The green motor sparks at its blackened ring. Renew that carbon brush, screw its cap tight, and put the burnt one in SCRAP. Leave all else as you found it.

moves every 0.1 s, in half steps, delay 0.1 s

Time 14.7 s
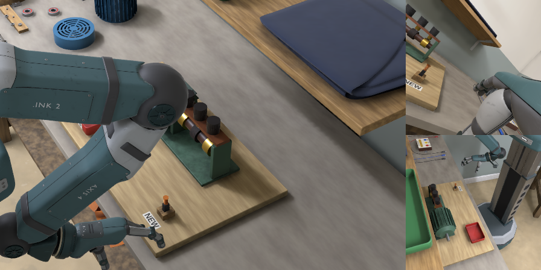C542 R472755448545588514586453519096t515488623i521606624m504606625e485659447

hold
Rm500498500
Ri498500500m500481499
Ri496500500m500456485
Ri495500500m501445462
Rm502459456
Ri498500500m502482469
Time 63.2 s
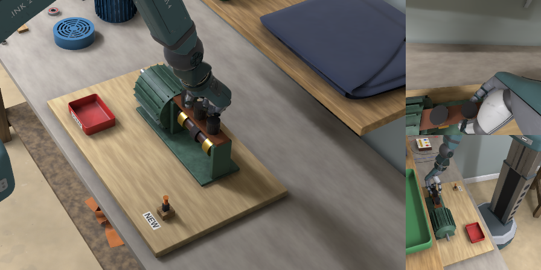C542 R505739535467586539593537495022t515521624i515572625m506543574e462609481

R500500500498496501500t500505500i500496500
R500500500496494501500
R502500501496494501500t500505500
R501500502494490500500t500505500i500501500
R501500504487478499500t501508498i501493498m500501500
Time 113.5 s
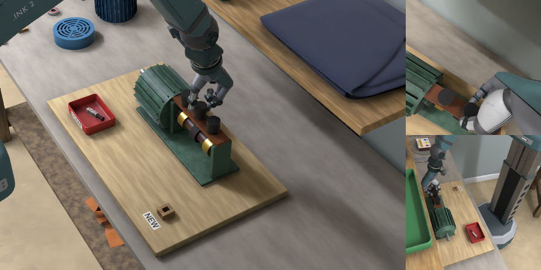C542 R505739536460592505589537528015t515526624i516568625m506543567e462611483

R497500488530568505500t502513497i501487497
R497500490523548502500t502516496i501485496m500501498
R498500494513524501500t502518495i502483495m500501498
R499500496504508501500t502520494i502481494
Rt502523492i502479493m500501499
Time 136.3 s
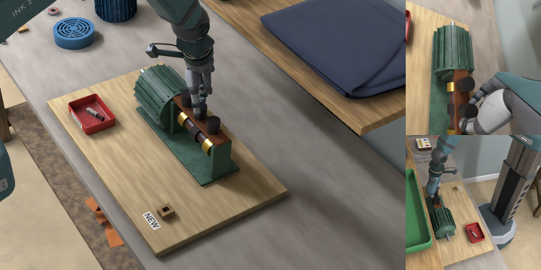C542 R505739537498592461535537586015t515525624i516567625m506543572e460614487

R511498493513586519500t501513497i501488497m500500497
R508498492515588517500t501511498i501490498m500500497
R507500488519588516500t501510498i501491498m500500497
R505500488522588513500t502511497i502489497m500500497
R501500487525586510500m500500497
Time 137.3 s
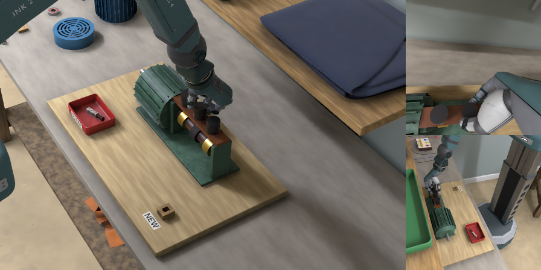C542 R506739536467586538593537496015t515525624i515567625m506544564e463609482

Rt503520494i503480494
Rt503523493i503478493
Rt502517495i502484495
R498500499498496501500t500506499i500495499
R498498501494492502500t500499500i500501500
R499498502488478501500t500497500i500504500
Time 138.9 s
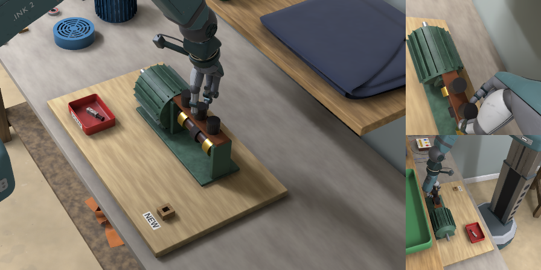C542 R505740536494592462539537584021t515521624i515572625m506543572e460614487

R494500500496450485500m500500502
R498500499498472492500
hold
R500500500500500500500
hold
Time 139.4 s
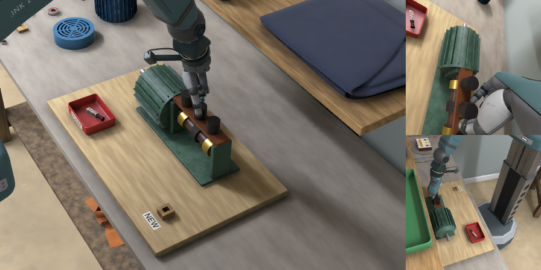C542 R505739536515591461514537592022t515521624i515573625m506543574e459613487

Rt500505500i500496500
R500500500501502502500
R501500502501506502500i500496500
R501500502501508502500t500499500i500496500
R502500499501510504500t500505499i500496499
R504500499502522508500t501514497i501488497m500500498
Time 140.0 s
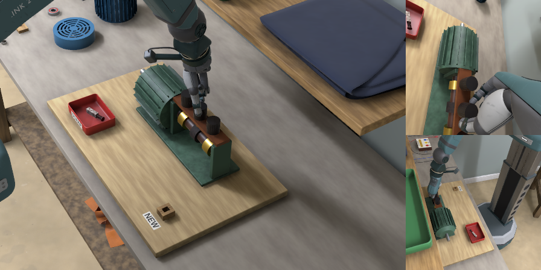C542 R505739537512591460518537591018t515523624i515569625m506543574e459613487

R506500498503538512500t503523494i503481494m500500497
R508500498506560517500t503524493i503480493m500500497
R510500497509578520500t503524493i503479493m500500497
R509500496513586519500m500500497
R508498492515586517500m500500497
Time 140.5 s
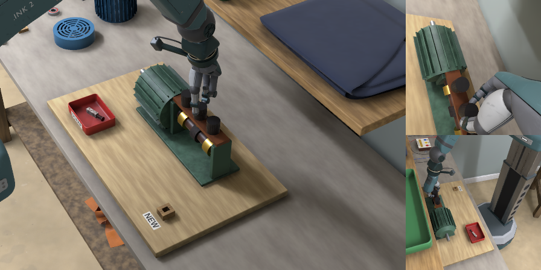C542 R505740537480593468556537574014t515526624i516567624m506543570e461615486

R506498490518586514500i503480494m500500497
R505500488520586513500
R503500487524586512500m500500497
R501500487529582509500
R497500490526566506500
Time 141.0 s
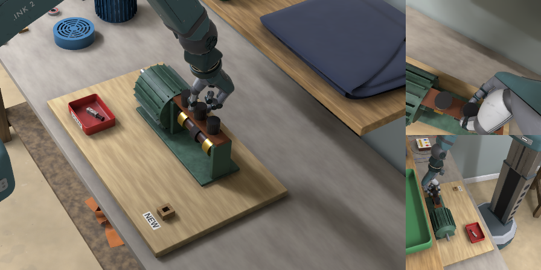C542 R506739536460591514591537519014t515526624i516567625m506544565e463610482

R498500492521546503500i502479493m500501498
R498500494513524501500
hold
hold
hold
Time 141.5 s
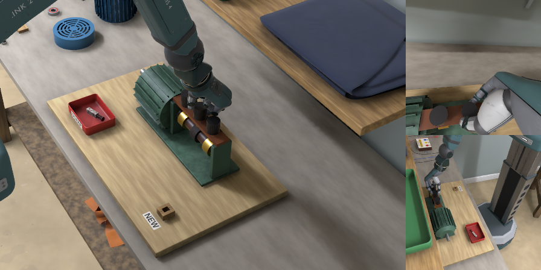C542 R506739535467587537593537497015t515526624i515567625m506544563e463609482

R499500502496496501500t502512497i502489497
R499500502494492502500t499500500i500501500
R499498504488480501500t500498500i500503500
R500498508481462499500t500496500i500504500
R499498511474440496500i500503500
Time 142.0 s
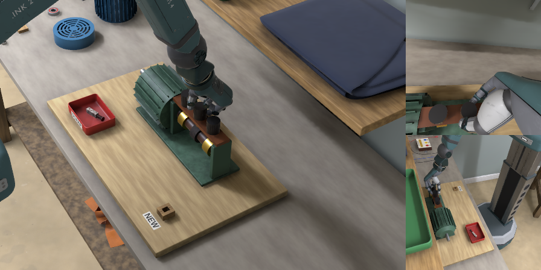C542 R506739535463589528593537505018t515523625i515569625m506544563e463610482

R499500513471424493500t500498500
R497500513475414490500t500498500m500499504
R497498511478412487500t500499500m500500506
R494498508480412487500m500500506
R491500506483412484500m500500506
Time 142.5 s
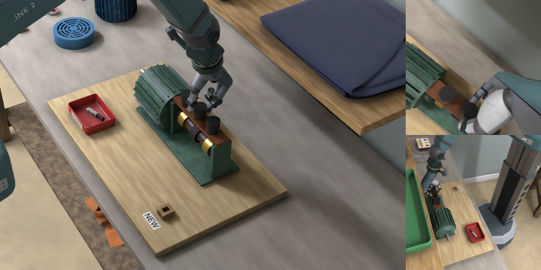C542 R506739536469593479571537560022t515521625i515572625m506544568e462615485

R491500506487412481500i500501501m500499505
R491500504488414478500
R490500503493430481500m500500502
R492500500496452485500
R496500499498474492500
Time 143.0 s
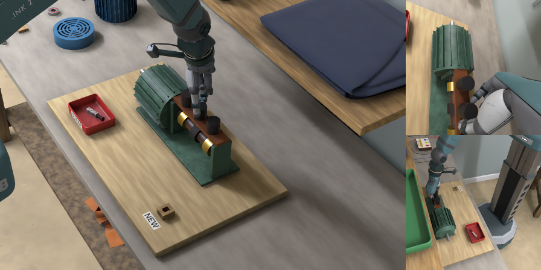C542 R505739537510591460520537591022t515521625i515573626m506543574e459613487

hold
hold
R500500500500504500500t500506500i500493500
R500500500501506502500
R502500499501508502500t500506500i500493500
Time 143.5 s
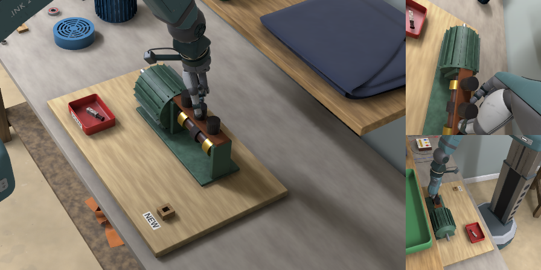C542 R505739537514591460516537591018t515523625i515570626m507543574e459613487

R502500499501510504500t500504499i500494499
R504500499502522508500t501513497i502486496m500500498
R506500498503538512500t502522493i503478492m500500497
R508500498506560517500t503524492i504476491m500500497
R509498496509578520500t503525492i504476491m500500497
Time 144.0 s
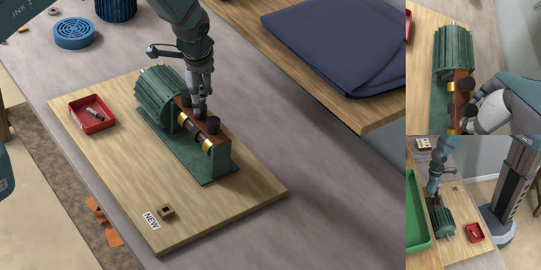C542 R505740537498592461534537586015t515525624i515566625m507544572e460615487

R509498494513586519500m500500497
R508498492515588517500m500500497
R506498490518586514500i502477492m500500497
R505500488520586513500
R503500487524586512500t505524493m500500497
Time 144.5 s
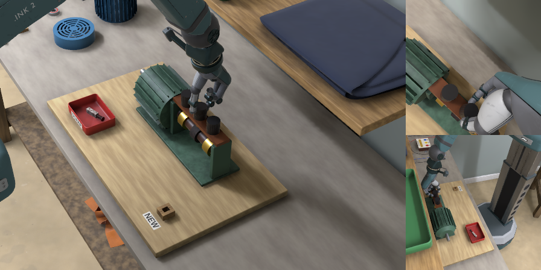C542 R505740536463593493583536543014t513526624i516566625m507544567e462613484

R500500485527582509500
R497500488526564506500
R496500491521546503500t504524492m500501498
R497500495513524501500
hold
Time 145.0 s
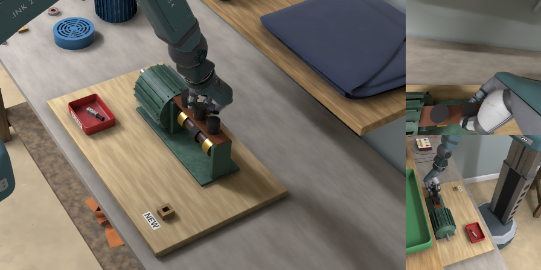C542 R506740536466587536593537498014t515526624i516566625m507544564e463609482

R498498499
hold
Rt503519495i502482495
R498498499496498501500t501506499i501494499
R498498501494492502500t500499500i500501500
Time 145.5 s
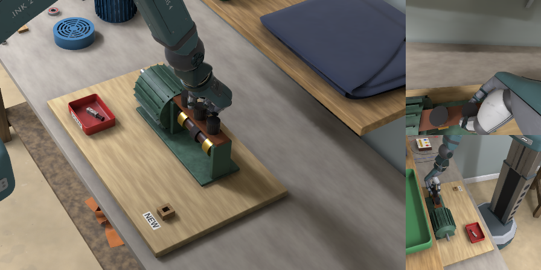C542 R506740535467587537593537497015t516525625i516566626m507545563e463609482

R499498504488478501500t499497500i500503500
R500498506481462499500t499496500i500505500
R499498511474440496500t499496500i499505500m500499505
R497498513471424493500t499498500m500500506
R497500513475414490500i499501500m500500506
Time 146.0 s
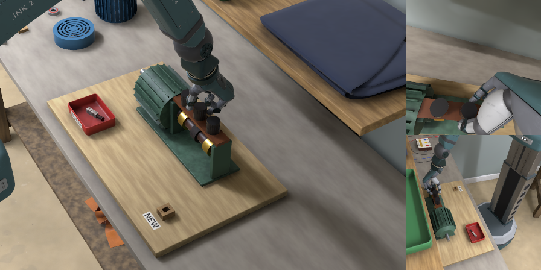C542 R506740536460591509590537524023t515520625i516572626m507544566e463612483

R497500511478412487500t500501500m500500506
R494500508482412486500m500499505
R491498506483412484500
R489498507487412481500
R491500504488414478500
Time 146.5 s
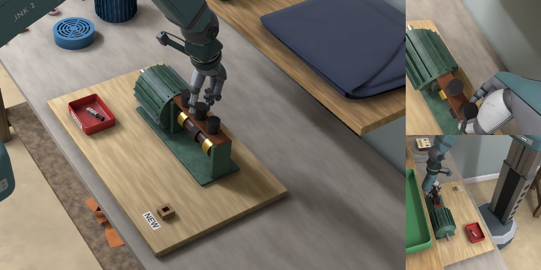C542 R505740536485593466551537578022t515521625i515573626m507543573e460615486

R492500502493430481500
R494500500496452485500
R496500499498474492500
hold
hold
